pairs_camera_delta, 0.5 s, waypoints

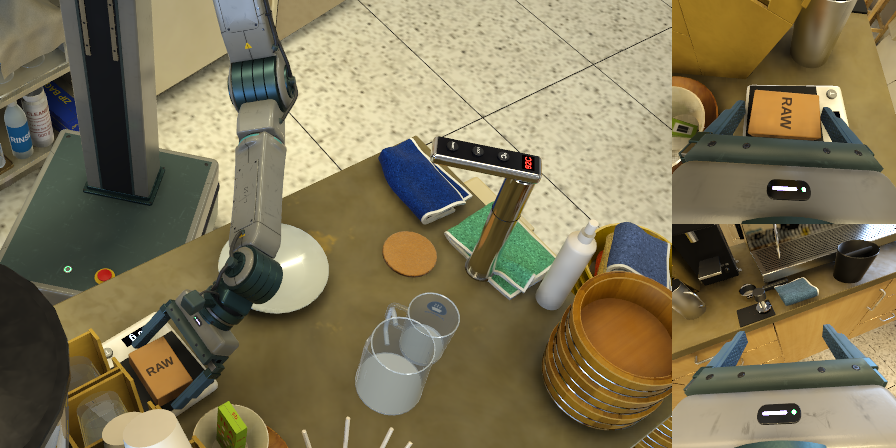R -832 39 1173, 20 97 -9, -95 17 -27, 110. L -265 222 1281, -68 71 18, -59 -68 44, 110. Camera 1214, 13 -61 -78

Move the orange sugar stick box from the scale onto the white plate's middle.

R: position x=+0 y=+0 z=+0 | L: position x=+0 y=-1 z=-1 rotation rx=+0.1 ry=+0.0 rz=+0.0 grip=-22
